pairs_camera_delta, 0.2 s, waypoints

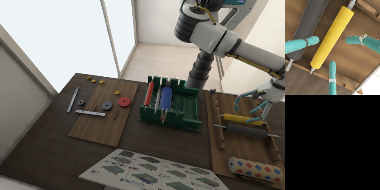R 495 89 623, 3 63 78, 22 -76 61, 62, tips 0 -38 200, 32 19 199, -32 19 200. Base. Camera 644, -4 -63 -77

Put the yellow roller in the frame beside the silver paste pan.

position x=+0 y=+4 z=+4 rotation rx=-0.2 ry=+0.3 rz=-0.4 grip=+1 thumb thumb_x=+0 thumb_y=+0 thumb_z=+0 index index_x=+0 index_y=+0 index_z=+0 middle middle_x=+0 middle_y=+0 middle_z=+0 | base forward=+0 left=+0 turn_left=+0.0
